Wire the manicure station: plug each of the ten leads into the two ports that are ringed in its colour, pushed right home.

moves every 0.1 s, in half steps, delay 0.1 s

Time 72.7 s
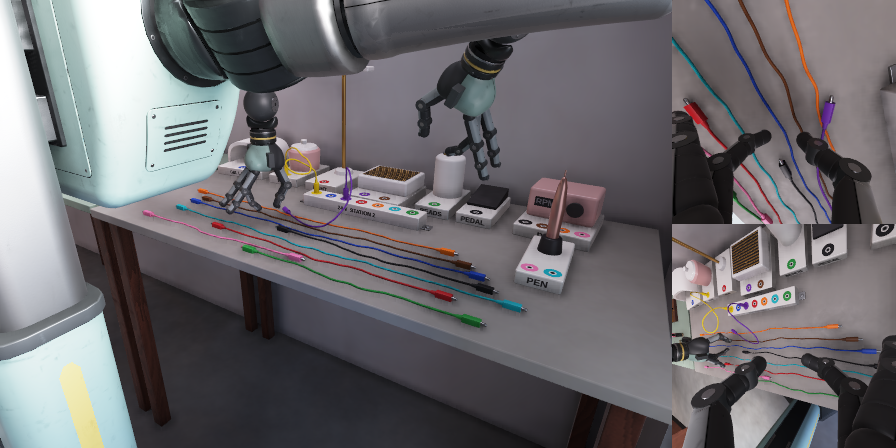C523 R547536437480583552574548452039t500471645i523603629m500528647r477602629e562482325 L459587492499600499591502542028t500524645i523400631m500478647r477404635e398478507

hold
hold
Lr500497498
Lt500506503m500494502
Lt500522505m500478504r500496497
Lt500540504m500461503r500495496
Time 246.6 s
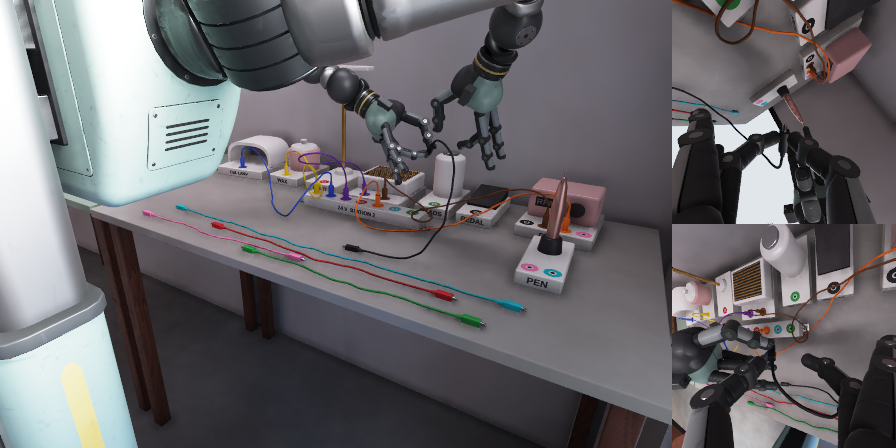C523 R559538460480583552573548452040t500470645i523601631m500528646r477600632e566471347 L549550469573549452569444546007t500513644i523413642m500488646r477421645e422495501

L510500493
hold
L499498498
hold
hold
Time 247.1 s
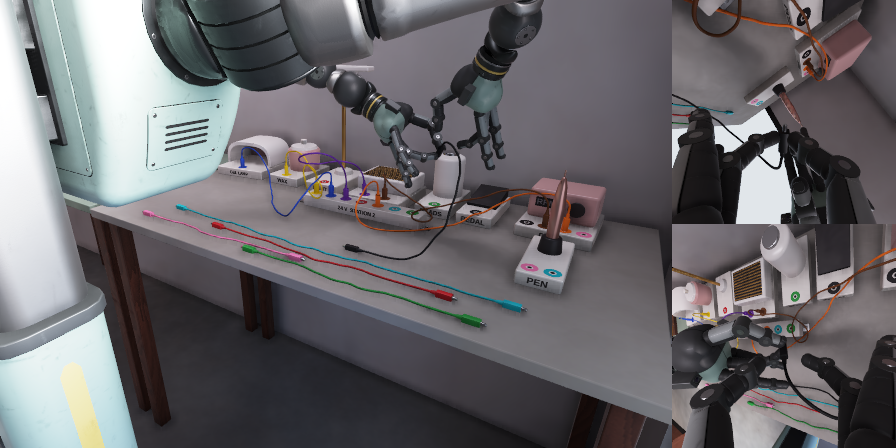C523 R559538460480583552573548452040t500470645i523601631m500528646r477600632e566471347 L552550468573548452568443547007t500513644i523413642m500488646r477421645e424496500

R494506502502498499500t500503500i500502498m500497500r500503498
R491514504503494498500t500504500m500495500
R489520505503492498500
R489518508503492498500t500504500m500495500
R487520509t500504500m500495500 L497498500499500498500
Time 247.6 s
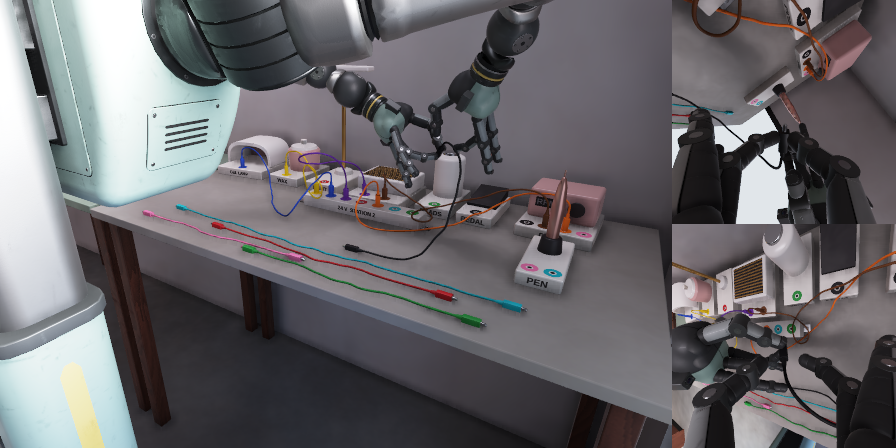C523 R558541461479583552576548455033t500473644i523600631m500524646r477602630e566473348 L552551468573548452568443547007t500513644i523413642m500488646r477421645e424496500

R487520506t500504500m500495500
R491512504502500499500t500504500m500495500
R492506503t500504500m500495500
R496502501t500504500m500495500
Rt500504500m500495500
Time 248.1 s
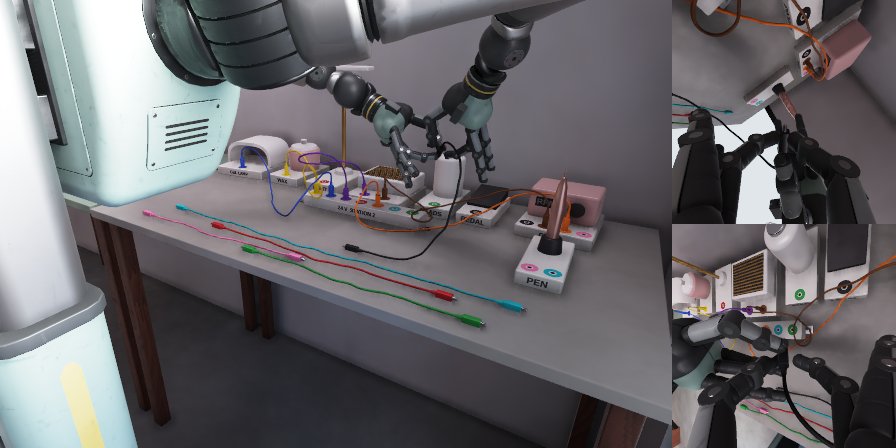C523 R556546463479582553577547457021t500478644i523600631m500517646r477602629e567474349 L552551468574547452568443547007t500513644i523413642m500488646r477421645e423496500

Rt500504500m500495500
Rt500504500m500495500
Rt500504501m500495500
Rt500504501m500500499
Rt500499500m500498499
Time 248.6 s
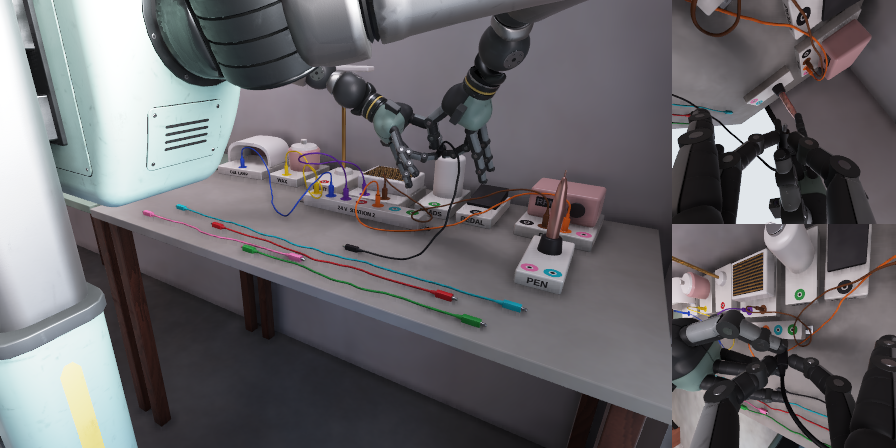C523 R556546463479582553577547457010t500483645i523600631m500511647r477602629e567474349 L552551468574547452568443547007t500513644i523413642m500488646r477421645e423496500

Rt500515493i500501499m500475487r500497502
Rt500529483i500498502m500455468r500494505
Rt500539472i500495504m500448449r500494505
Ri500493505m500449451r500494505
Ri500493505r500494505
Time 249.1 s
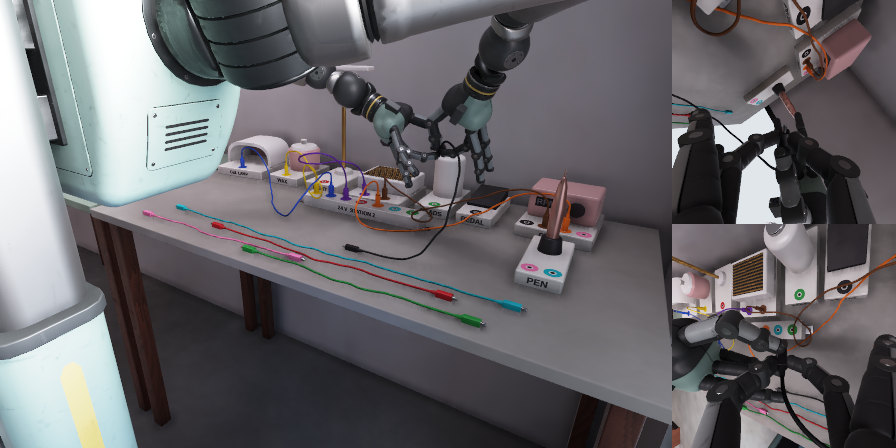C523 R556546463479582553577547457004t500487644i523597634m500509646r477597634e567474350 L552550468574547452568443547007t500513644i523413642m500488646r477421645e423496500

R496496501t500536474i500493505r500493505
R494494499i500493504m500448451r500493504
Rt500536475i500493504r500493504
Ri500495503m500448450r500493504
Ri500494503r500493504 L497500500
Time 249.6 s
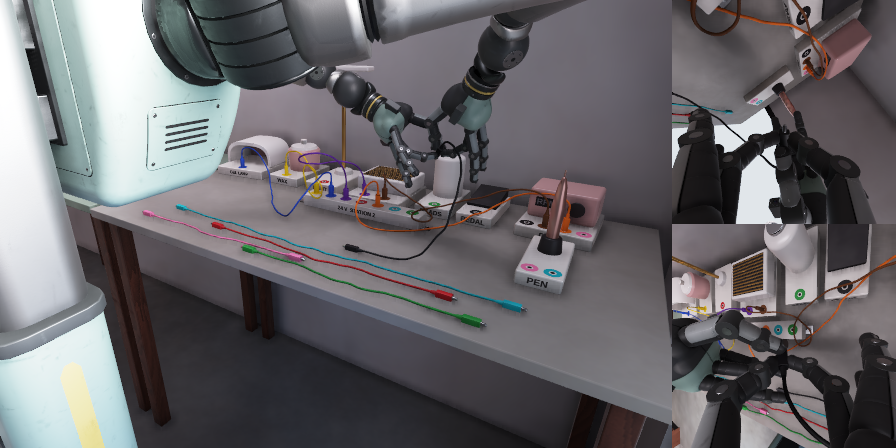C523 R556546463479582553577547457004t500487643i523586641m500509646r477588640e567474350 L552550468574547452568443547007t500513644i523413642m500489646r477421645e423496500

Rr500493504
Lt500496499i500499499m500506498
Ri500496501r500496502 Lt500499500i500499500m500501500
Lt500501500m500499500
Li500499499
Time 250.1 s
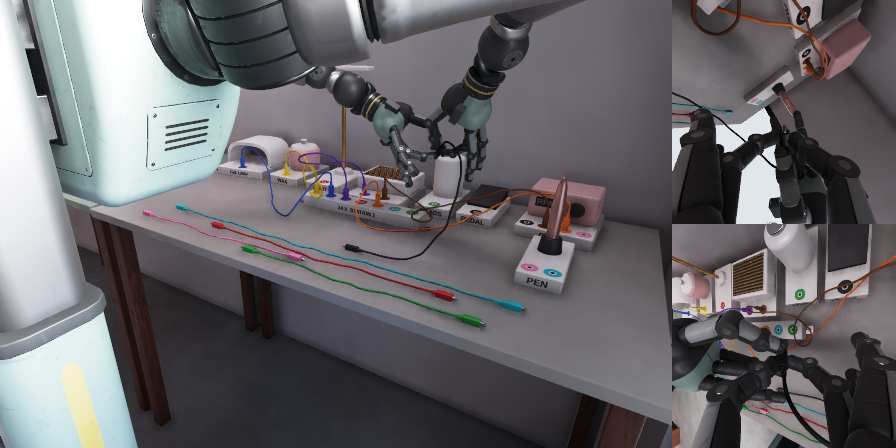C523 R556546463479582553577547457004t500487643i523579644m500509646r477579645e567474350 L552550468574547452568443547008t500514644i523414642m500488646r477421645e423496500

Lt500501500m500499500
Lt500501500i500501501
Lt500505500m500495500r500498499
Lt500511500i500492494m500491500r500488493
Lt500514500i500489492m500488501r500486492
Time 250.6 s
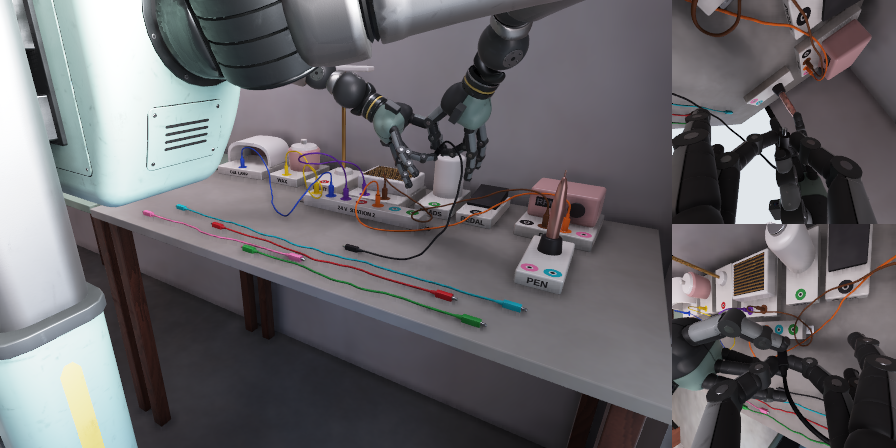C523 R556546463479582553577548457004t500487643i523578645m500509646r477578645e567474349 L552551468574548452568443547013t500516645i523414642m500486646r477421645e423496500

Li500491493m500489500r500486492
Lm500493500r500487491
Lt500503500i500490491r500490492
Li500489491
Lr500497497
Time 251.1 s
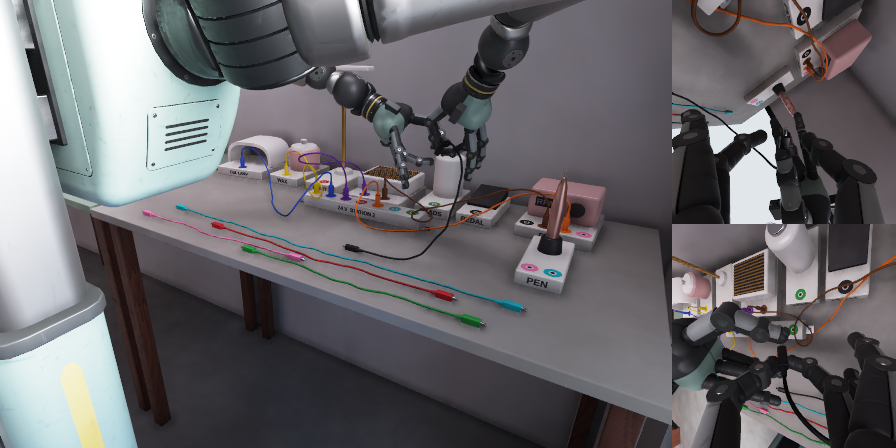C523 R556546463479582553577548457004t500487643i523578645m500509646r477578645e567474349 L552551468574547452568443547039t500529645i523407637m500473646r477401633e423496500

Li500494495r500496496
R497498500 Lr500496496
R500496497 L492494503
R508492490 L482488510
R518490487496508505500 L474478518
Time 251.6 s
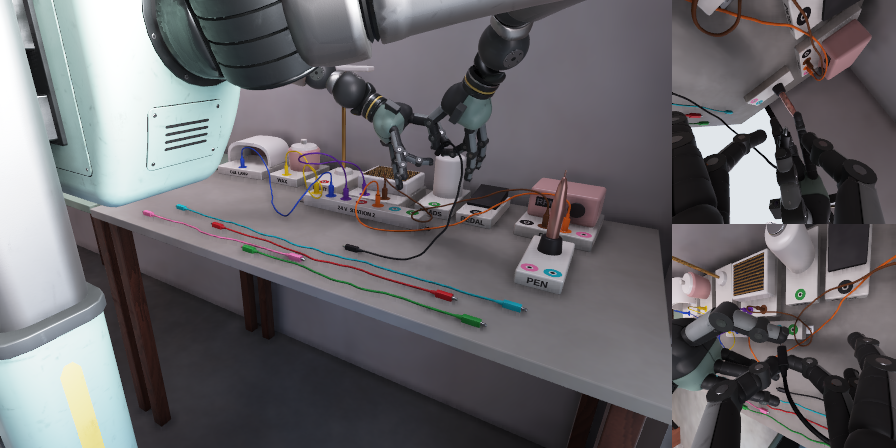C523 R556546463479582553577548457004t500487643i523578645m500509646r477578645e567474349 L552550468574548452568443547040t500529645i523398630m500472646r477401632e423496500

R530494491492522513500 L465466530
R542506505484540523500 L467454540
R547522521477558533500e502496552 L477446548
R550532536473568538500 L471444550506502501500
R547536543472574540500 L444442546512502499500
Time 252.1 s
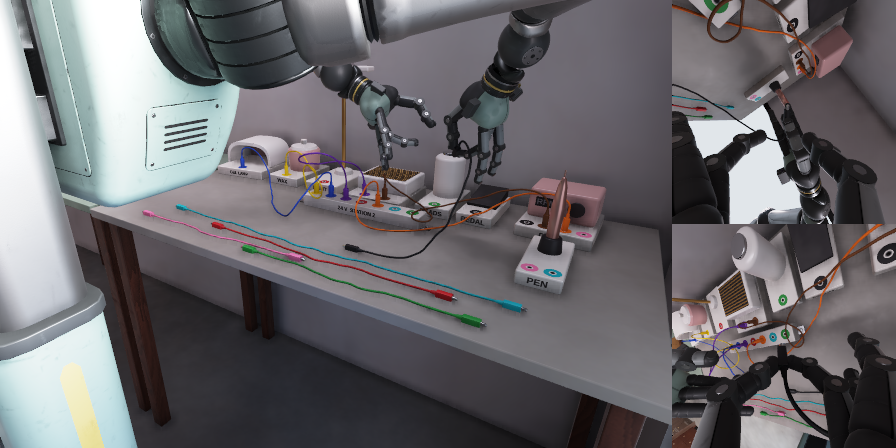C523 R567548464479585549545553428004t500487643i523578644m500509646r477578645e567474357 L544539478574548452568443547040t500529645i523398630m500472646r477401632e413488505

R540536543474574536500 L413456539519504499500
R538534544472574534500 L389476534529508499500
R535536544474574533500 L383496531534510500500e408450508
R537542545473576531500 L381504532536510502500
R536548541473578531500 L381506532536510502500
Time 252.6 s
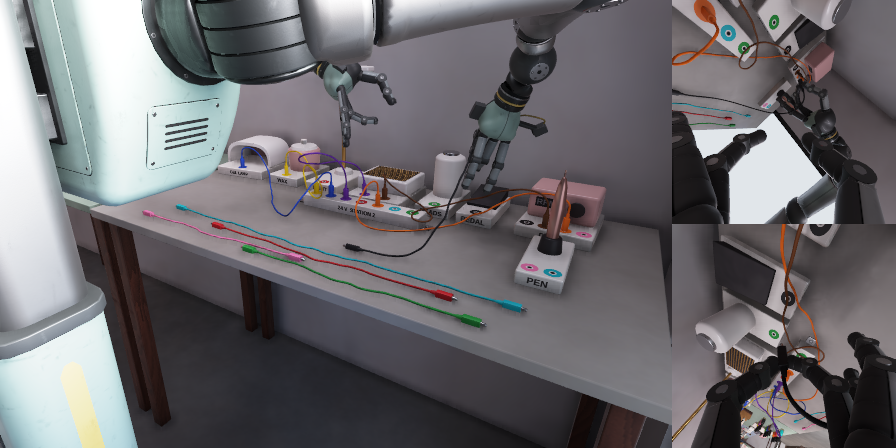C523 R577557475479588542478537410004t500487643i523578644m500509646r477578645e566478374 L522532488572556459569434531040t500530645i523398630m500472646r477401632e394477508

R532550536475578530500 L383504531536512502500
R524554524477574526500 L380506531536512502500
R513548515479562519500 L380506531535512505500e410476480
R505536507485544513500 L384506530533512506500e415478476
R501526502490532510500 L384504530533514506500e414488472
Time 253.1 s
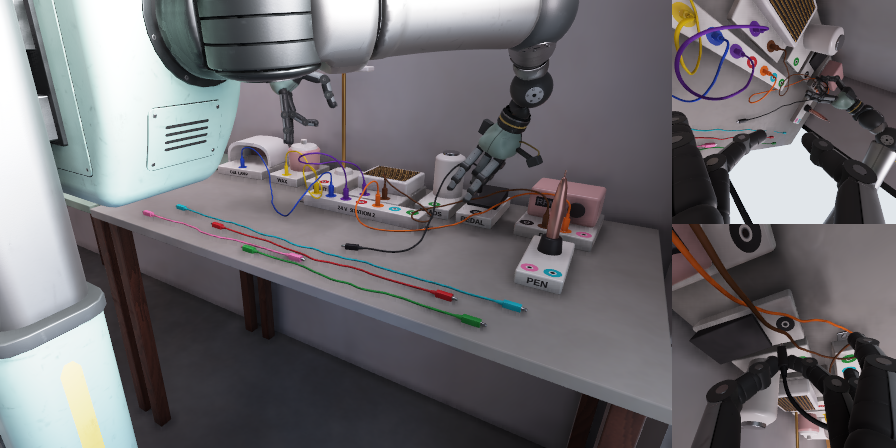C523 R585572484481592534419505442004t500487643i523578644m500509646r477578645e560489395 L490534497567569473572430501040t500530645i523398630m500472646r477401632e366469505

R500520497495520506500 L383506531533514506500e414498468
R498512497498508501500 L381506532535514508500
R499504498 L381504532535516508500
L381504532533516509500
L391506530530514508500
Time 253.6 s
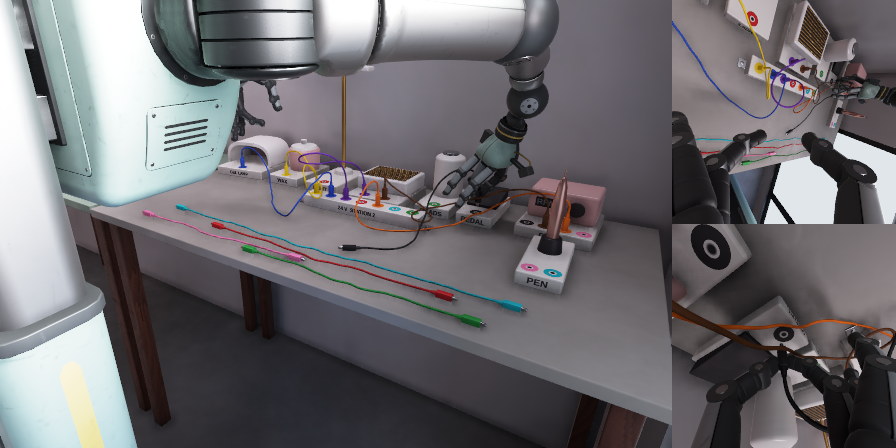C523 R585577484482593532411498455004t500487643i523578644m500509646r477578645e558492399 L455536506561579490573440467040t500530645i523398630m500472646r477401632e336472492

L411504523526510509500
L431504517519508509500
R499498496 L452500514513506505500
L467500509508504504500
L481500504
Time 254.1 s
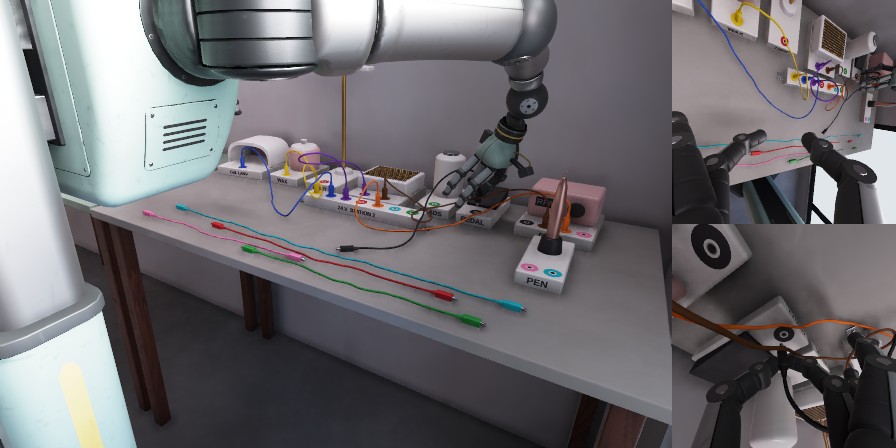C523 R585577484482593532411498455004t500487643i523578644m500509646r477578645e558492399 L435538512556583500572451451040t500530645i523398630m500472646r477401632e325480485

L488498501
L497498500500500500500
hold
hold
hold
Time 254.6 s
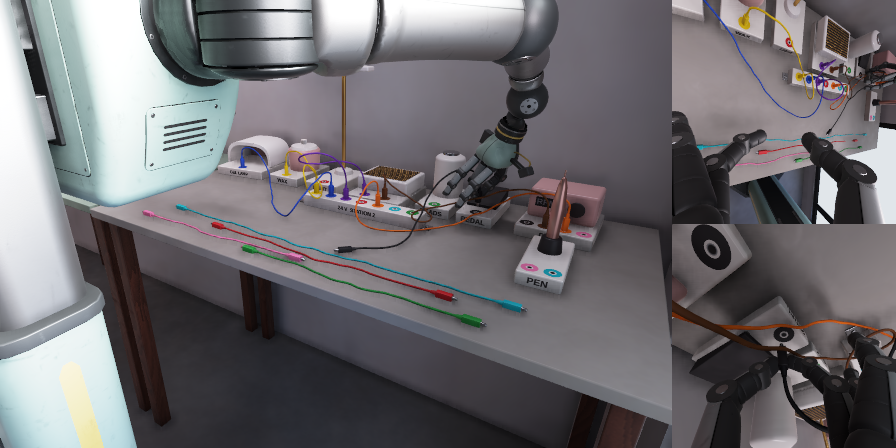C523 R585577484482593532411498455004t500487643i523578644m500509646r477578645e558492399 L433538513555583500572452450040t500530645i523398630m500472646r477401632e324480485

hold
hold
R501500494 L500498497
hold
hold
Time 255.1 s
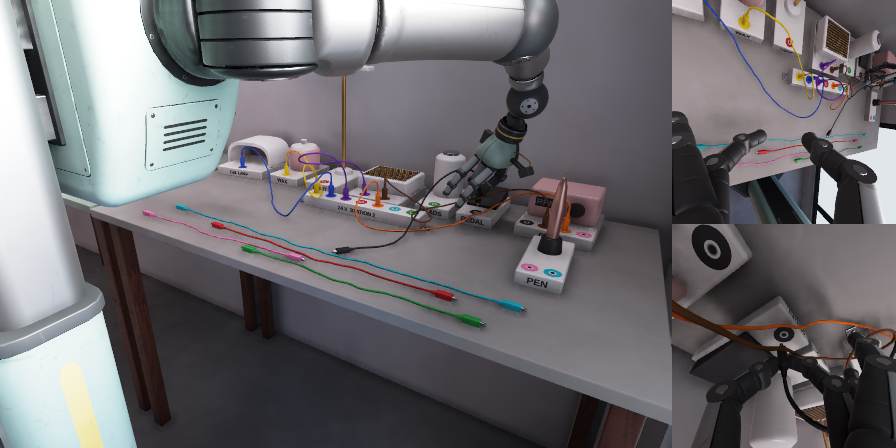C523 R586577484482593532411498455004t500487643i523578644m500509646r477578645e558492398 L433538513555583500572452450040t500530645i523398630m500472646r477401632e324480485

hold
hold
hold
hold
hold
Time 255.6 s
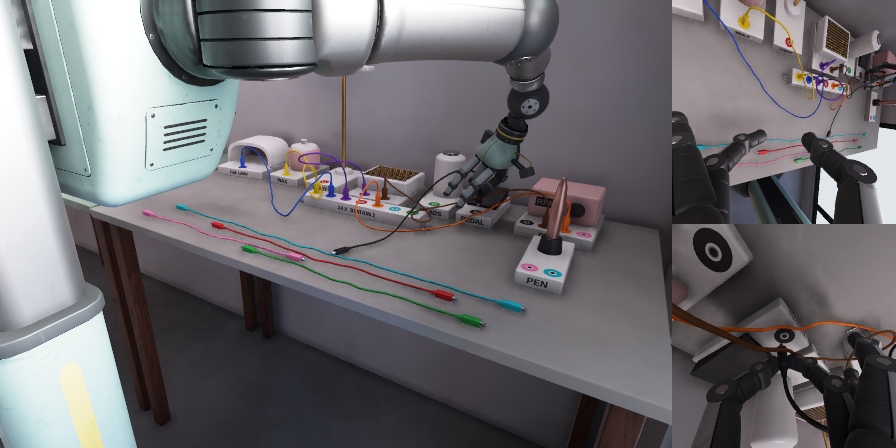C523 R586577484482593532411498455004t500487643i523578644m500509646r477578645e558492398 L433538513555583500572452450040t500530645i523398630m500472646r477401632e324480485

hold
hold
hold
R497510495495498506500
R497514495494496512500
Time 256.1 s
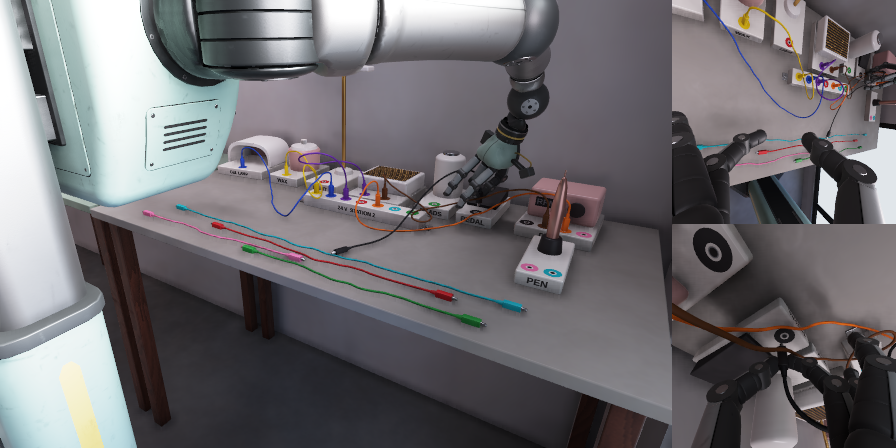C523 R586577484481593532411497455004t500487643i523578644m500509646r477578645e556493401 L433538513555583500572452450040t500530645i523398630m500472646r477401632e324480485

R496510498496496508500
R498508497
R498510494
R498512494
R497512495
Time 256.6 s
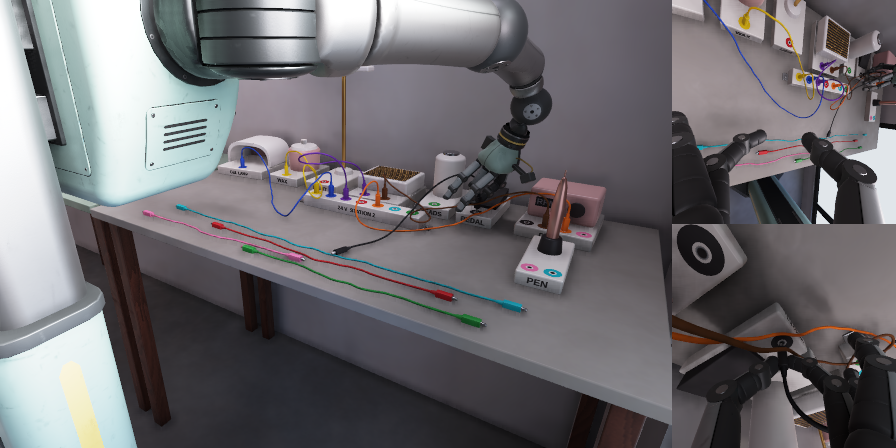C523 R585581483476593529412492453004t500487643i523578644m500509646r477578645e552495407 L433538513555583500572452450040t500530645i523398630m500472646r477401632e324480485

R497516495 L500498497
R499524496
R501526494
R501526492
hold
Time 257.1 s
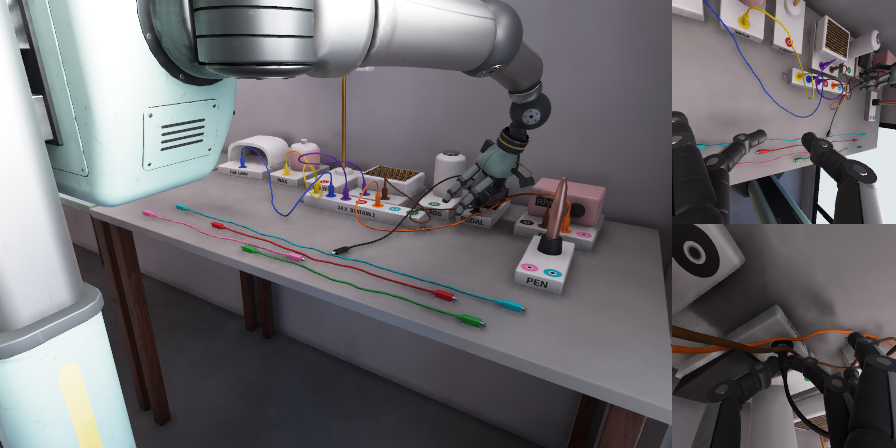C523 R585583483476593529412492453004t500488642i523578644m500510646r477578645e552497408 L433538512555583500572452450040t500530645i523398630m500472646r477401632e324480485

R500520493
hold
hold
R501508494
R499498496
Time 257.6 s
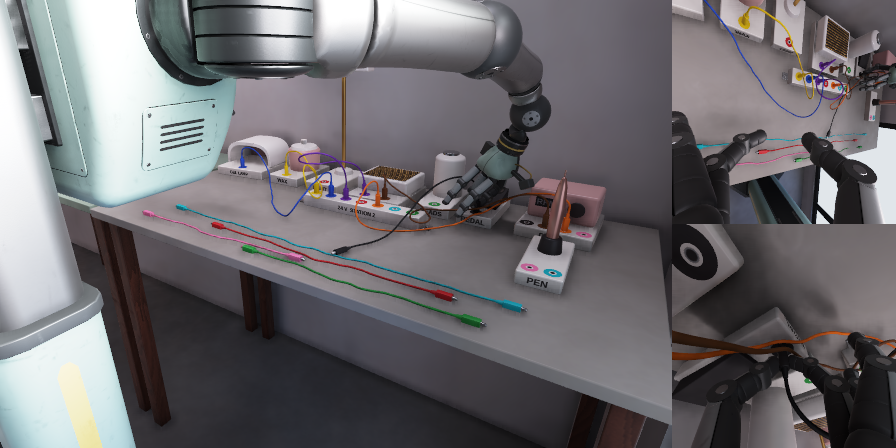C523 R585583483476592529412492453004t500488642i523578644m500510646r477578645e552497408 L433538512555583500572452450040t500530645i523398630m500472646r477401632e325480485

R500496497
hold
hold
hold
hold
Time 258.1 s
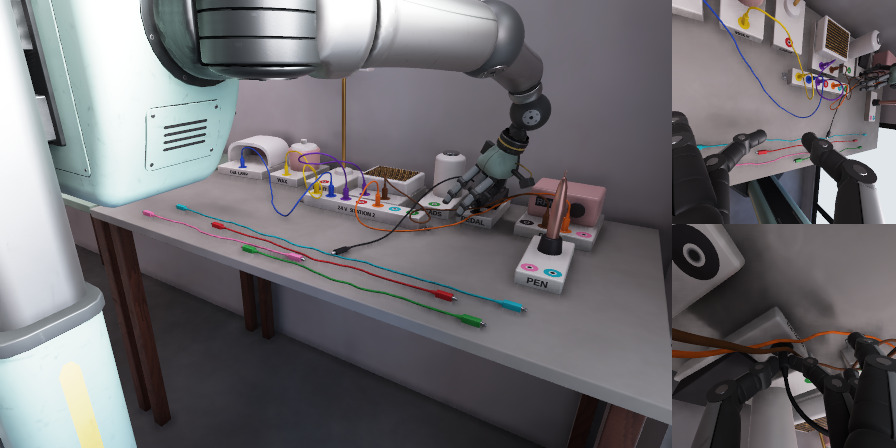C523 R585583483476593529412491453004t500488642i523578644m500510646r477578645e552497408 L433538513555583500572452450040t500530645i523398630m500472646r477401632e324480485

Rt500534476m500448451
Rt500524485i500506498m500459468r500506497
Rt500502498i500517491m500489492r500514492
Rt500485502i500517490m500515500r500523485
Rt500482503i500516489m500520501
Rt500481502i500511491m500522501r500511491
Rt500490501i500508494m500511501r500504496
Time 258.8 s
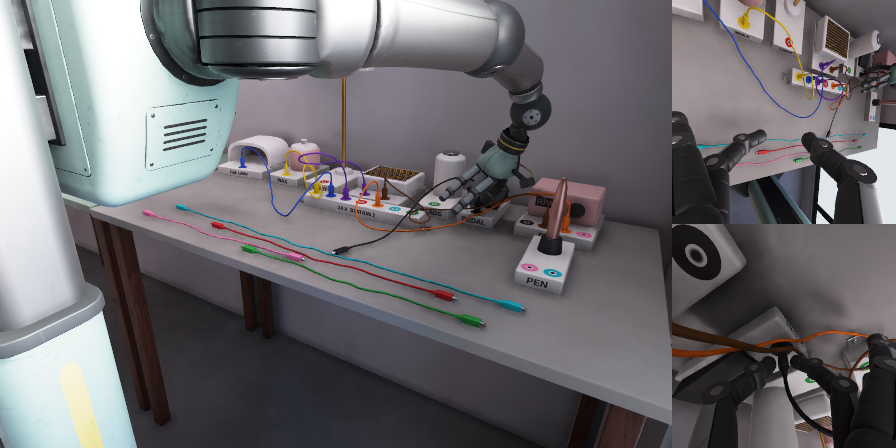C523 R586583484476593529412492453029t500476644i523597634m500523646r477600631e552496408 L433538513555583500572452450040t500530645i523398630m500472646r477401632e324480485

Rt500497500m500503500r500502498
Rm500498500r500504496
Rr500504496
R498496494t500501500
R502484486r500504496
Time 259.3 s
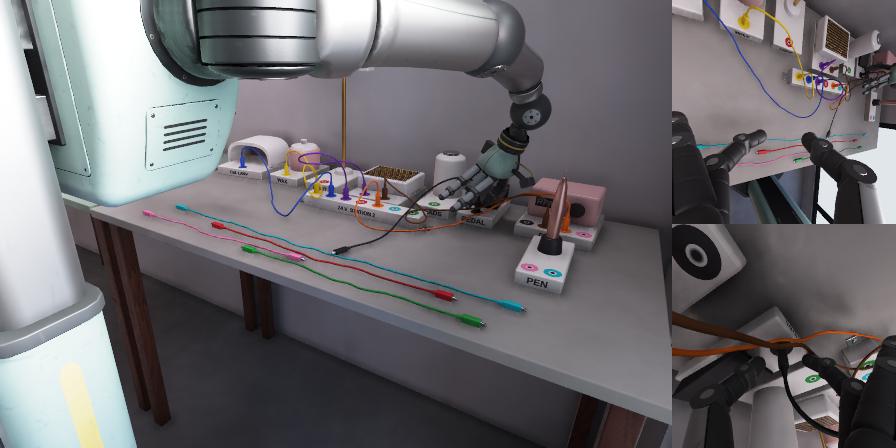C523 R585583483476593529412492453041t500470645i523603629m500528646r477599632e552496407 L433538513555583500572452450040t500530645i523398630m500472646r477401632e324480485

R508466480r500504496
R513440476
R513418474
R506400481
R499392491
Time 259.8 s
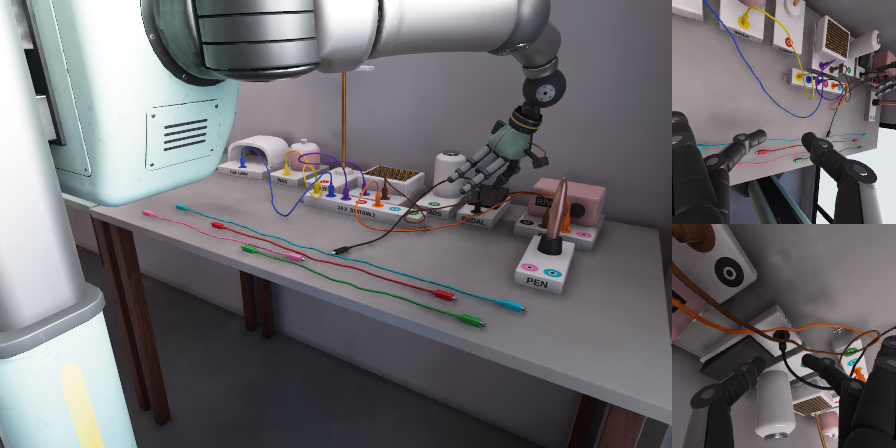C523 R589565479476593529412492453040t500470645i523603629m500528646r477599632e557486400 L433538512555583500572452450040t500530645i523398630m500472646r477401632e324480485

R498402497e489438505
R498412497
R497420495
R498418497e480452514
R498418497e477454516
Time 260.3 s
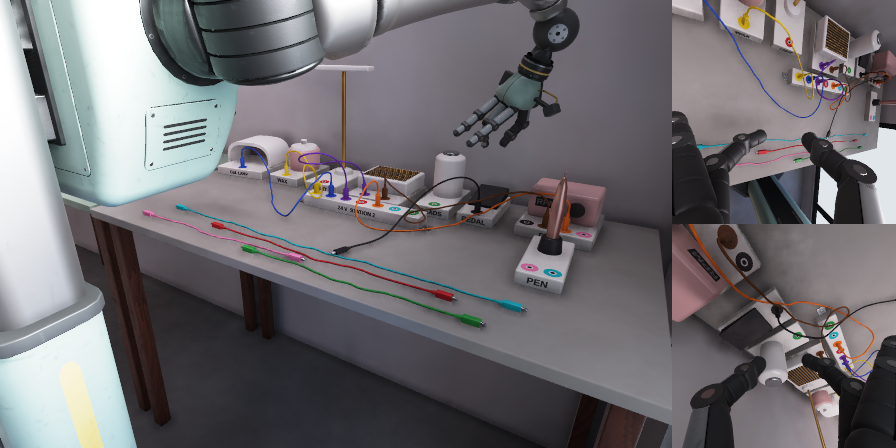C523 R588544479476593529412492453040t500470645i523603629m500528646r477599632e555473400 L433538513555583500572452450040t500530645i523398630m500472646r477401632e324480485

R498424497e475458517
R498452497
hold
hold
hold
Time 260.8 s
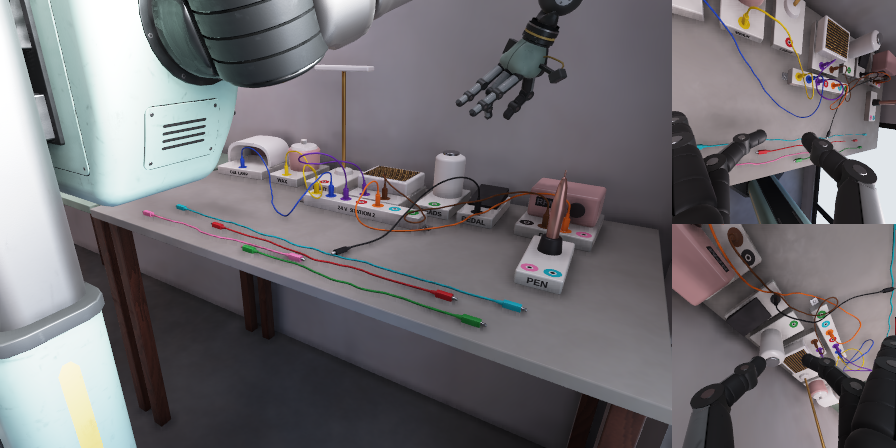C523 R588531479476593529412492453040t500470645i523603629m500528646r477599632e551464402 L433538513555583500572452450040t500530645i523398630m500472646r477401632e324480485

hold
hold
R497500495
hold
R497500495
hold
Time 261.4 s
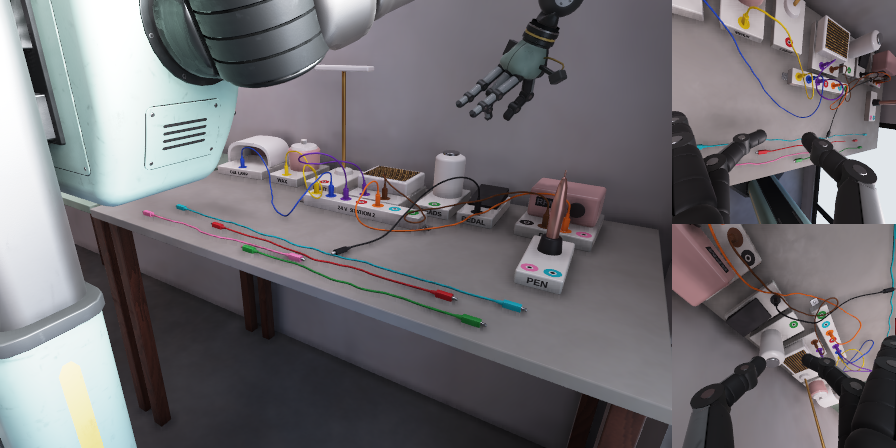C523 R588531478476593529412492453040t500470645i523603629m500528646r477599632e551464402 L433538513555583500572452450040t500530645i523398630m500472646r477401632e324480485

hold
hold
R498500497 L511504488492486503500t500497500m500503500r500496497
L523510474483472507500t500495500m500505500
L538518461471456511500e545456529
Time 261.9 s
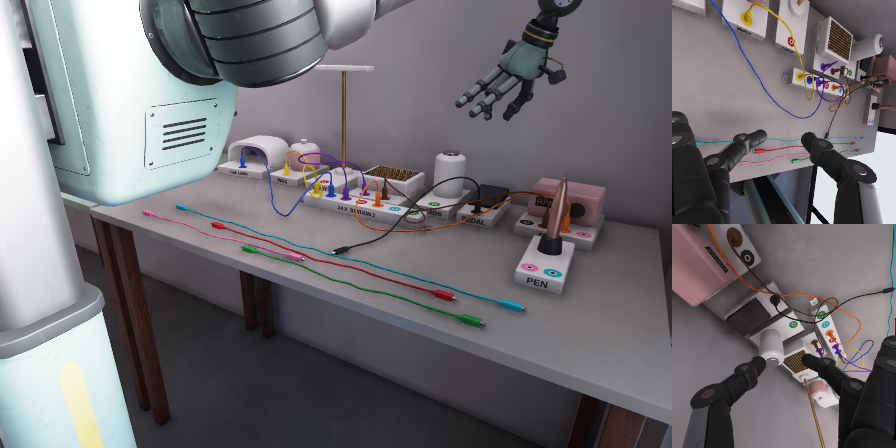C523 R588531478476593529412492453040t500470645i523603629m500528646r477599632e551464401 L435539511554584500576451457038t500529645i523398630m500473646r477400631e325479485

L550524450466442514500t500499500m500501500
L563528436464436515500t500496499i500501501m500506498r500501501
L572534425464432515500t500500501i500500499m500500501r500500499
L579538420467430516500t500497499i500501500m500504499r500501501e630446550
L579540420470430516500t500500501i500499499m500499501r500499499e645452543
